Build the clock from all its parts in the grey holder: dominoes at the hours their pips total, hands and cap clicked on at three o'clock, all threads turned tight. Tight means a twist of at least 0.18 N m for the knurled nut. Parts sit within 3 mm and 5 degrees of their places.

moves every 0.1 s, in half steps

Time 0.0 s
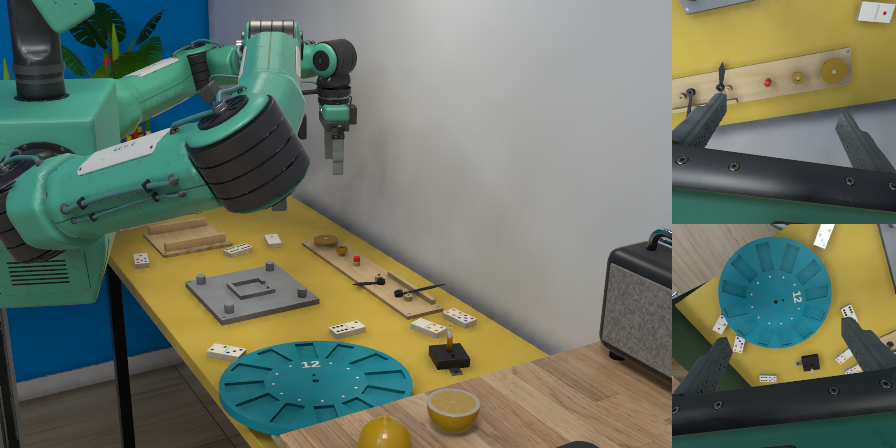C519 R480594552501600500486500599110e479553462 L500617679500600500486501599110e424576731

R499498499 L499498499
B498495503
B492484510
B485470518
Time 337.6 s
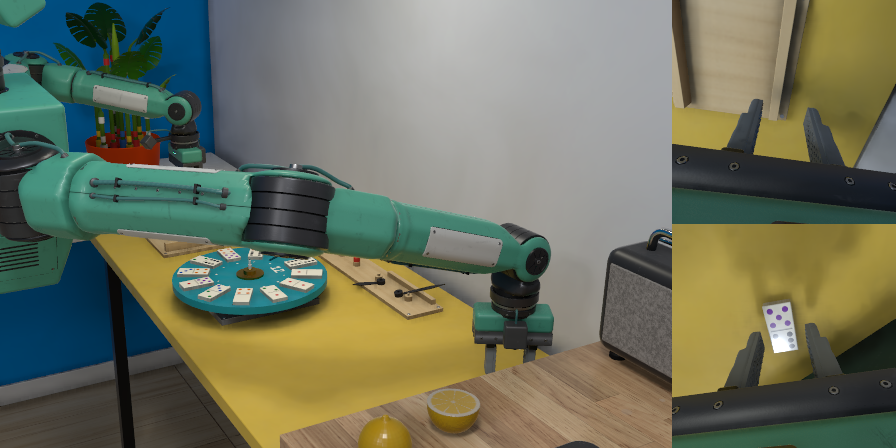C519 R566664535500600500600500493042e488581495 L415653734500600500454500589042e323583744

R483478512
R466454520
R450432532
R437422539
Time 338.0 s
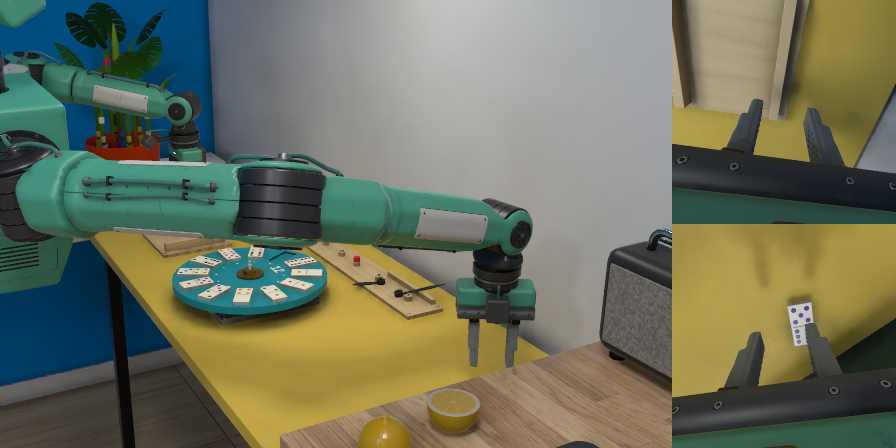C519 R559654541500600500600500493042e485576491 L415653734500600500454500589042e323583744

R432418545
R430420547e483464481
R423434551e486468486
R415452557e490474493
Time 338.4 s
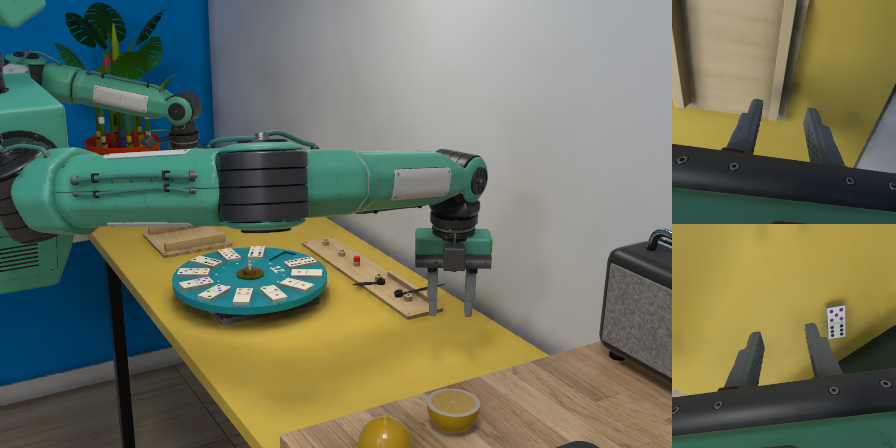C519 R543639552501600500600499493042e481569485 L415653734500600500454500589042e323583744

R408474561e496484499
R404490563e500486506
R402498564
R402500564
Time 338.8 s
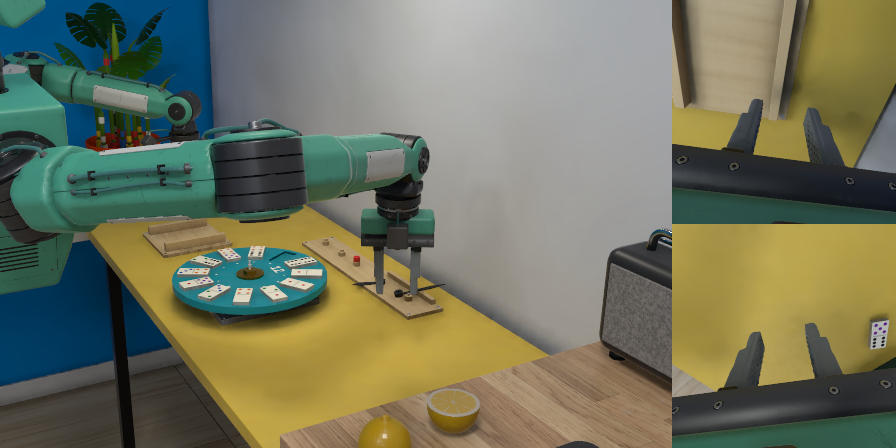C519 R524637565501600500600499493042e480566485 L415653734500600500454500589042e323583744

R404498566
R405500564
R408504561e515484536
R416506555e515480539
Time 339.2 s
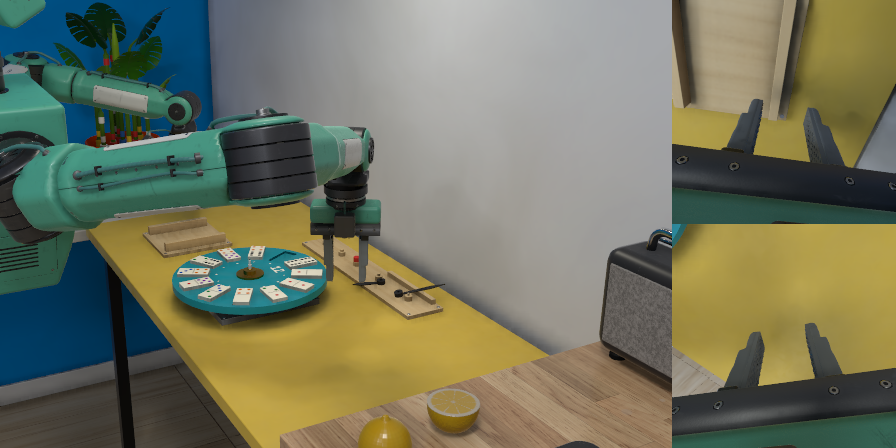C519 R504638579501600500600499493042e482563490 L415654734500600500454500589042e323583744

R434510542
R455514529
R476512513
hold
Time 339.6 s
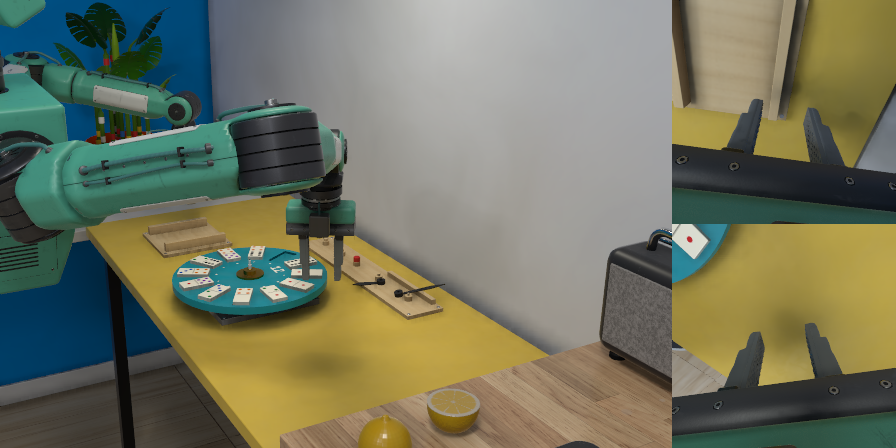C519 R496640584501600500600499493042e485562496 L415654734500600500454500589042e323583744

R499498499501500501500
R500498497
R503498494
R521496484
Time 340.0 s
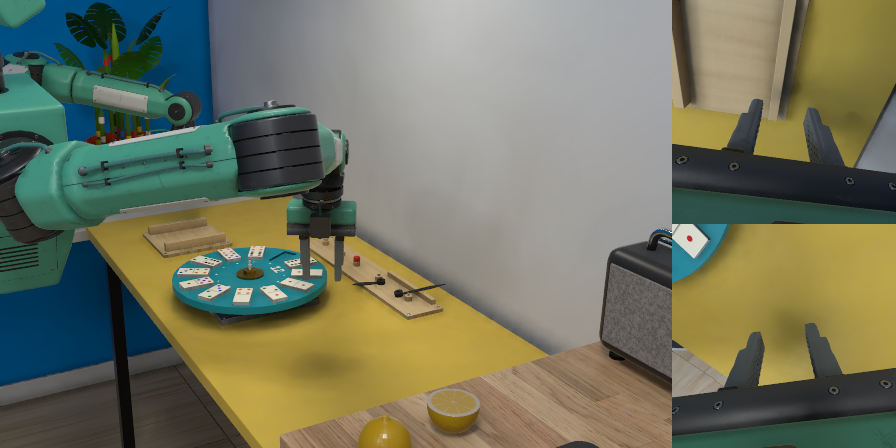C519 R497640584500600500600500493042e484562495 L415653734500600500454500589042e323583744

R543492469
R567492451
R582496440
R591498435e490510476
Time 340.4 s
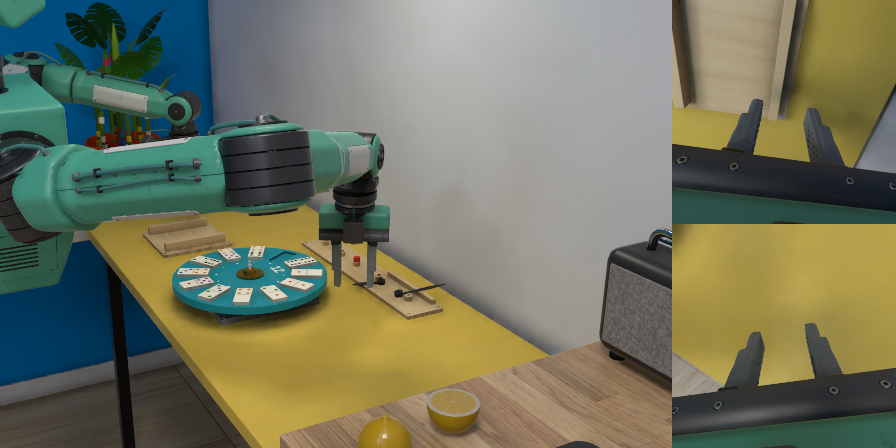C519 R510639575500600500600500493042e482565489 L415653734500600500454500589042e323583744

R593498434
R592496436
R591500435
R591502435
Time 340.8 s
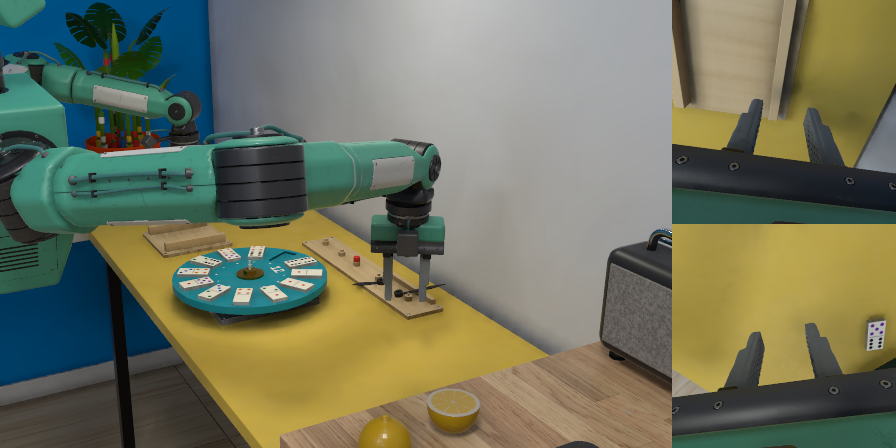C519 R532639560499600500600501493042e480567485 L415653734500600500454500589042e323583744

R589506436e506504508
R586520439e510506515
R582536443
R575558448
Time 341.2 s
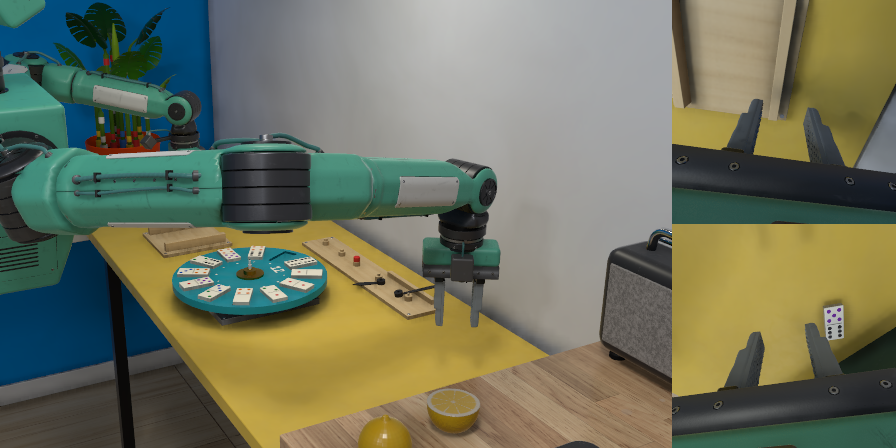C519 R550645547499600500600501493042e482570486 L415653734500600500454500589042e323583744

R568572452
R563574455
R557568461
R545554471500500497500
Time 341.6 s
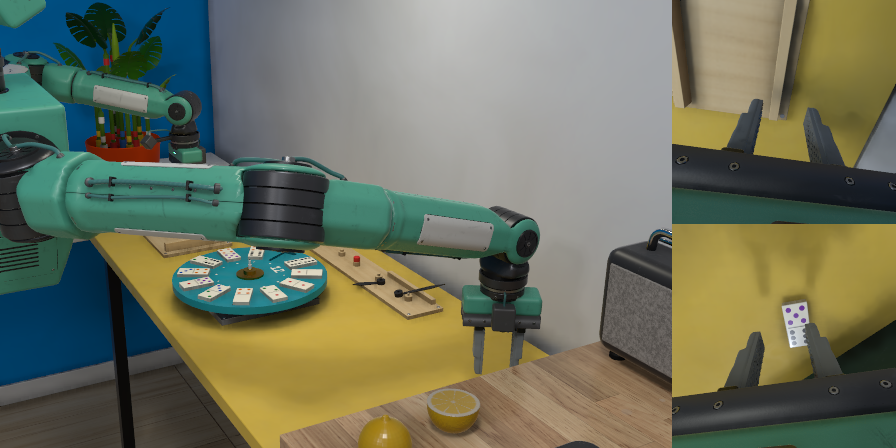C519 R563660537499600500600501493042e486578492 L415653734500600500454500589042e323583744

R529540478
R515520490
hold
hold
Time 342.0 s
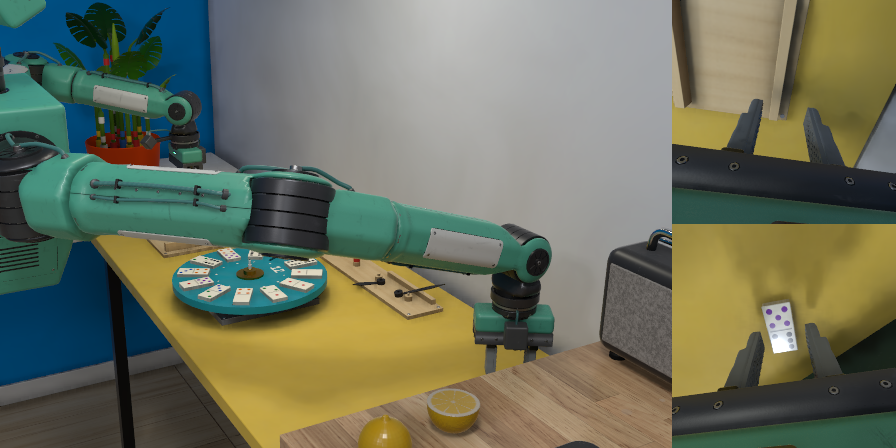C519 R567664535500600500600500493042e488581495 L415653734500600500454500589042e323583744

hold
R499498499
hold
R490486504
R473466516
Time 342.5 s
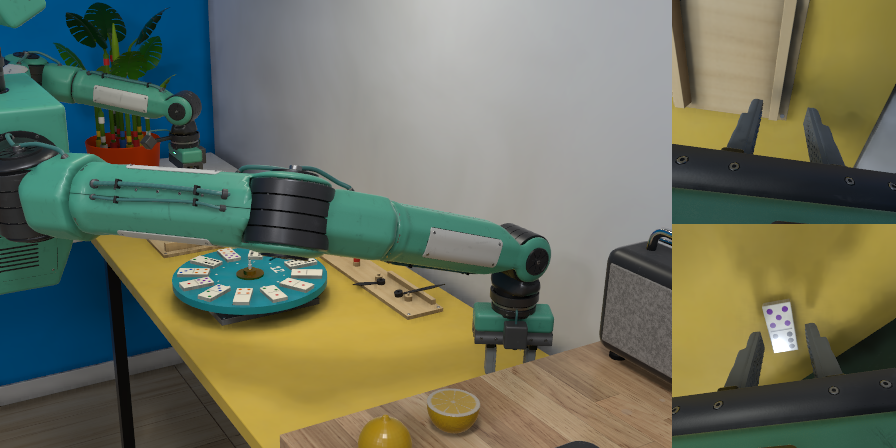C519 R566663536500600500600500493042e487581494 L415653734500600500454500589042e323583744

R457444528
R443428537e484460476
R434418542
R430416544
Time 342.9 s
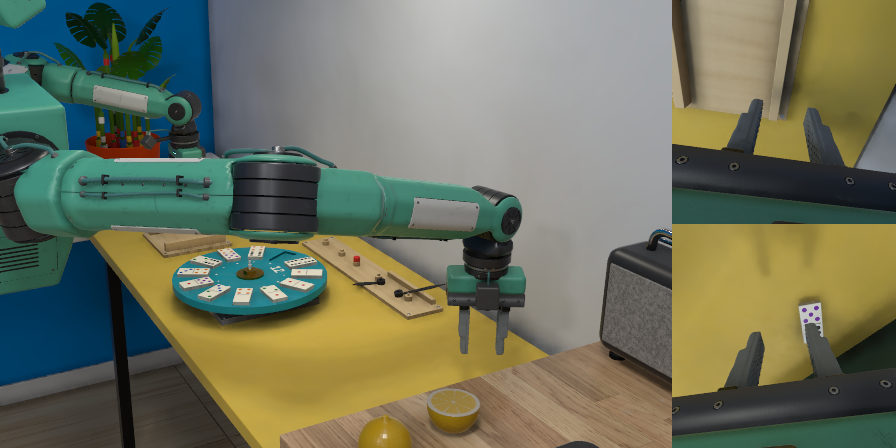C519 R555650543501600500600499493042e483573488 L415653734500600500454500589042e323583744

R426426548
R419444555
R411464561e494478497
R405482561e499482504
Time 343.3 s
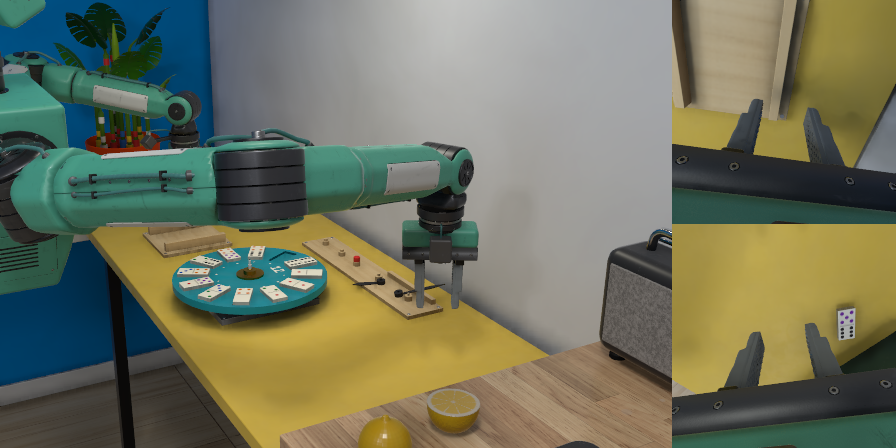C519 R539638555501600500600499493042e480567484 L415653734500600500454500589042e323583744

R404494563e503486511
R404500563
R404500566
R404498566
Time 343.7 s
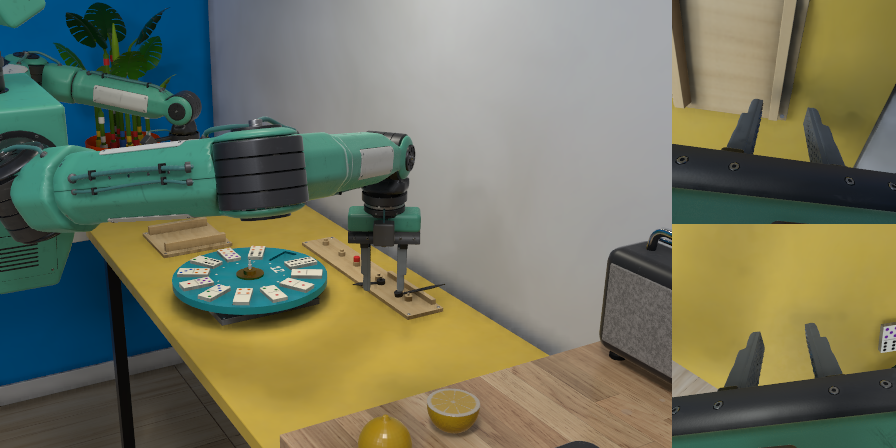C519 R519637569501600500600499493042e480565486 L415653734500600500454500589042e323583744

R406500563e515484536
R411504558e515480539
R425510550
R444516535
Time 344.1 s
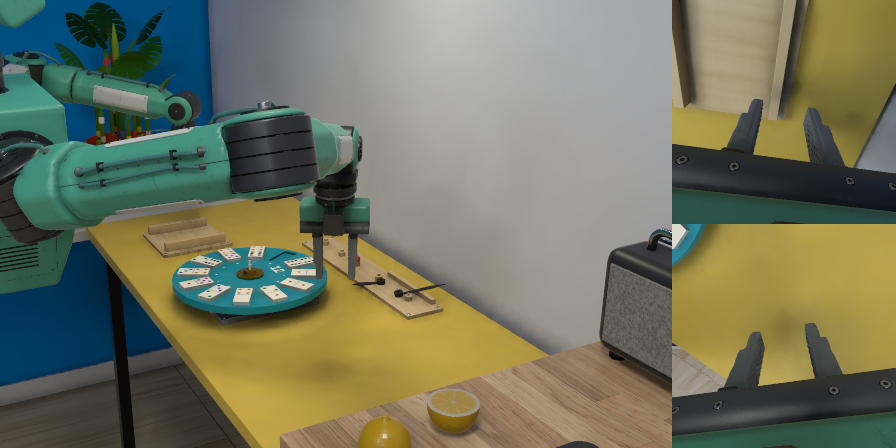C519 R501638581501600500600499493042e483561493 L415653734500600500454500589042e323583744

R466514520
R485506507
hold
hold
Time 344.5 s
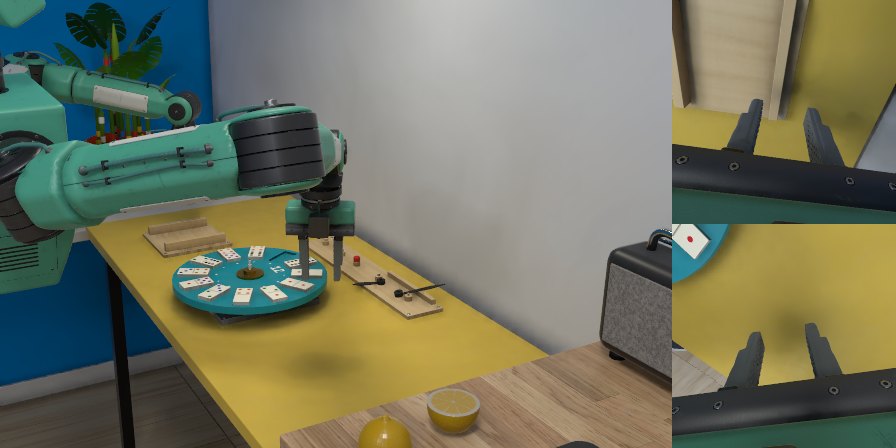C519 R496640584501600500600499493042e484562496 L415653734500600500454500589042e323583744

hold
R521494484
R546492467
R568492449
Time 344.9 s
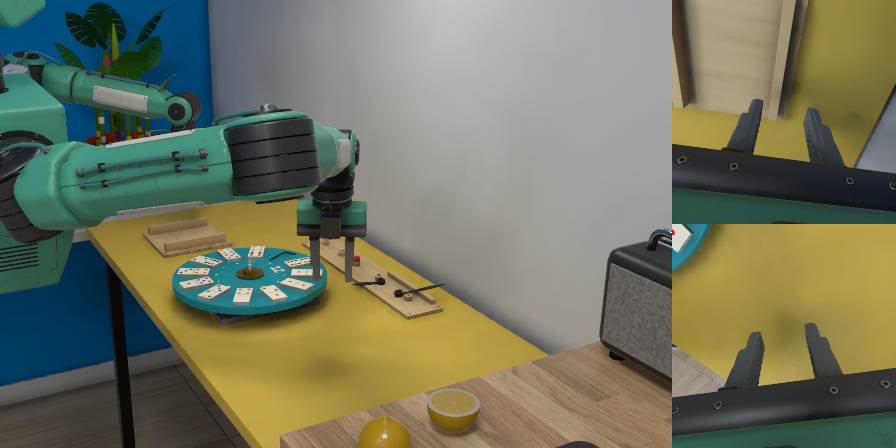C519 R503639580500600500600500493042e483563493 L415654734500600500454500589042e323583744

R584496439e487512468
R592498436e490510476
R592498436
R591498435
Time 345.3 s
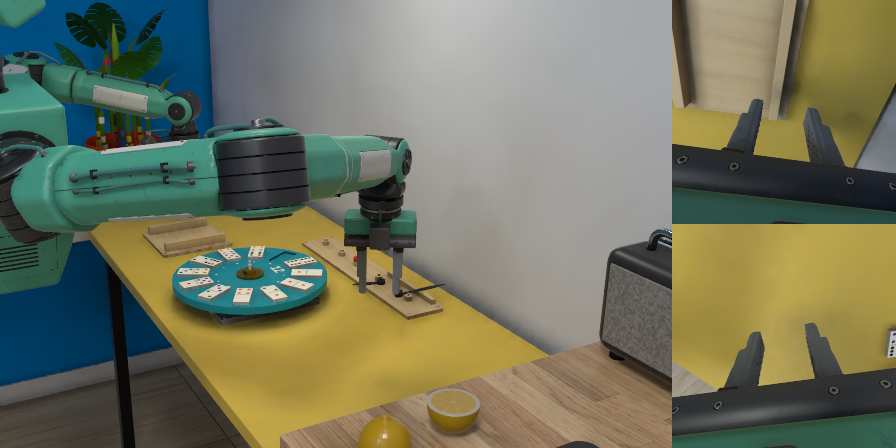C519 R522639567500600500600500493042e481565486 L415653734500600500454500589042e323583744

R591500435
R591500435
R589504436e507504510
R588522437
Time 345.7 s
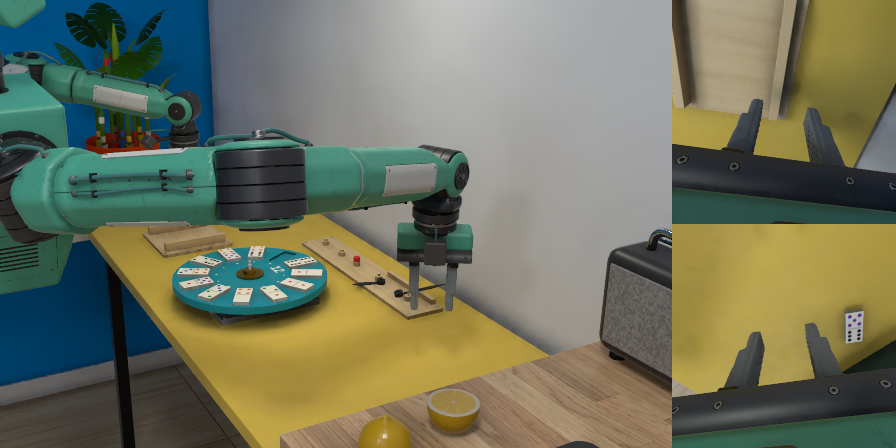C519 R541640553500600500600500493042e480568484 L415653734500600500454500589042e323583744

R584538442
R575558448
R570570453
R563574458
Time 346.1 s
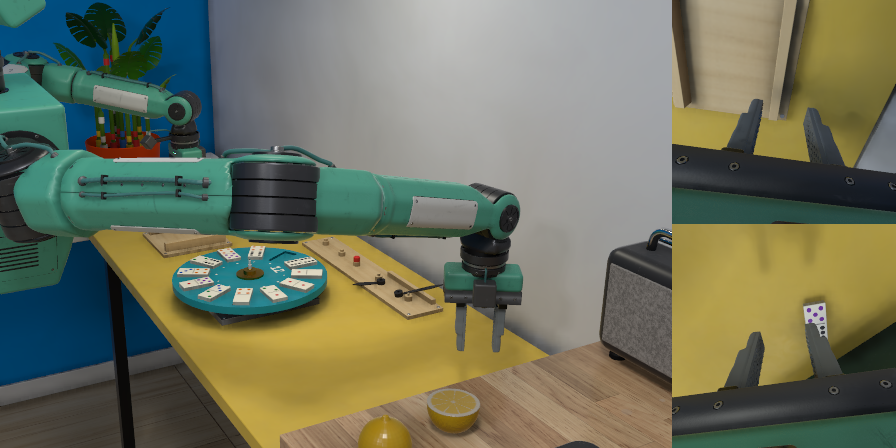C519 R557653541499600500600501493042e484574489 L415653734500600500454500589042e323583744

R557568461
R543554469
R529538478
R515518490
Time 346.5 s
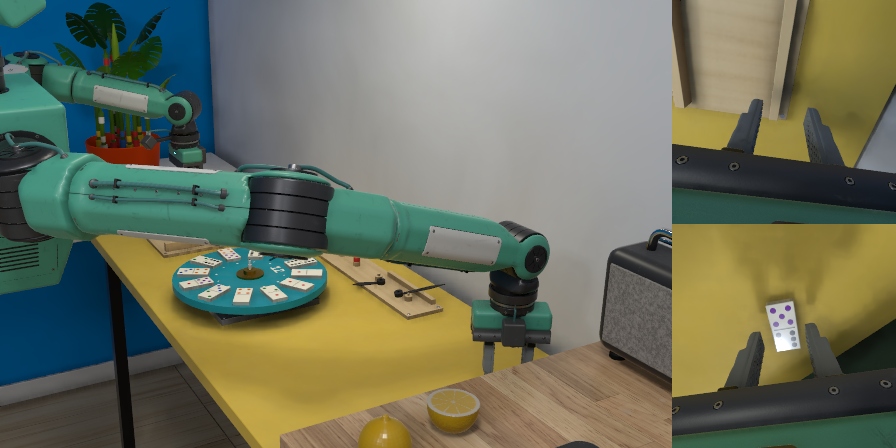C519 R566664535500600500600500493042e487580494 L415653734500600500454500589042e323583744

R504506496
hold
hold
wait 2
R482476510
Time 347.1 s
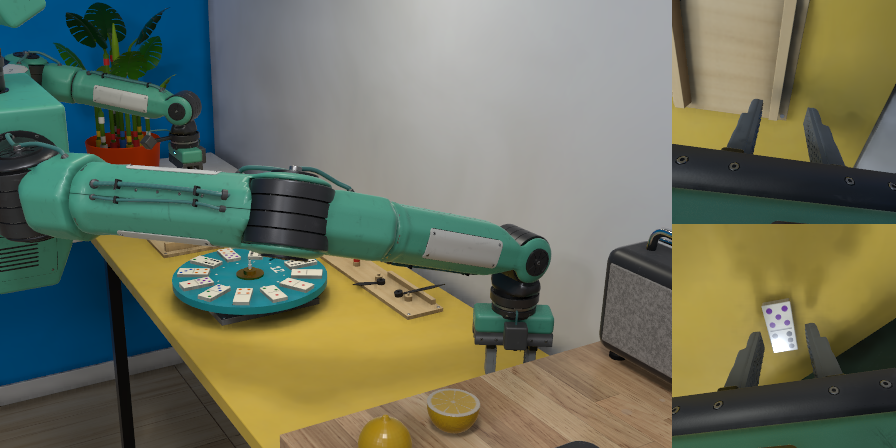C519 R566664535500600500600500493042e487581495 L415653734500600500454500589042e323583744

R464454523e491468486
R448430534
R439420541
R433416544
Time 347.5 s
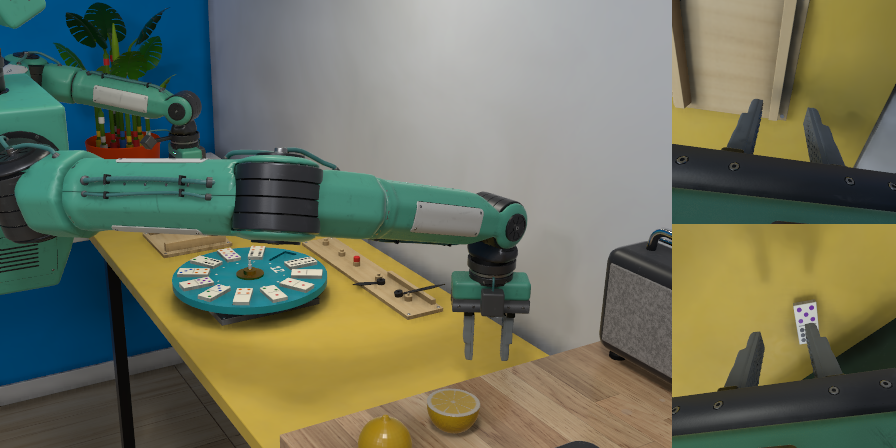C519 R557652542501600500600499493042e484573489 L415653734500600500454500589042e323583744

R430420547
R422434552
R413452558
R408474561e496482499
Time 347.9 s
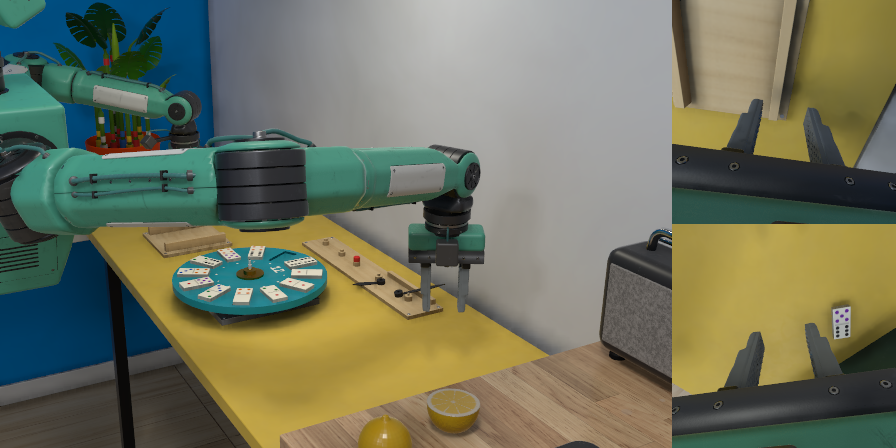C519 R541638553501600500600499493042e480568484 L415653734500600500454500589042e323583744

R406490563e500484506
R404498563e503486511
R402500564e507488518
R404500566e512490525
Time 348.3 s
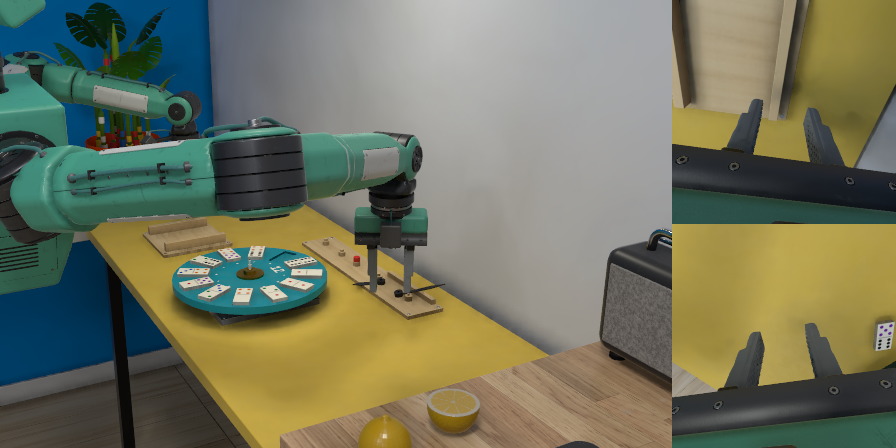C519 R521637567501600500600499493042e480565485 L415653734500600500454500589042e323583744

R405500564e513486532
R408504561
R415506557
R433512544500500503500
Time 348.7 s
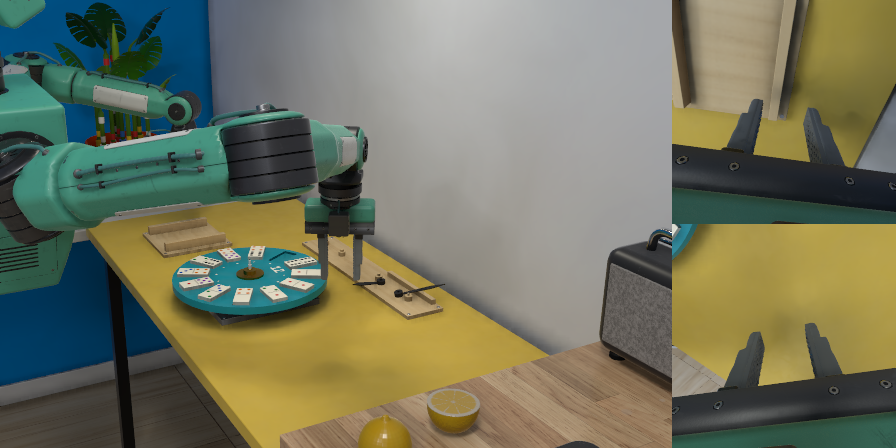C519 R504637579501600500600499493042e483562492 L415653734500600500454500589042e323584744

R457514528
R478510512
hold
hold
